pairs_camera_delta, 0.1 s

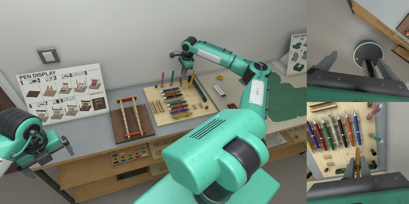R 189 -178 1175, -4 66 75, -29 -73 62, 16. L -322 194 592, -4 66 75, 78 -45 44, 110. Camera 915, 4 -66 -75

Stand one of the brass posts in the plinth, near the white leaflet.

R: position x=-46 y=-2 z=-35 rotation rx=+0.0 ry=+0.0 rz=-0.1 grip=-15 | L: position x=-1 y=+0 z=+0 rotation rx=+0.0 ry=+0.1 rz=+0.0
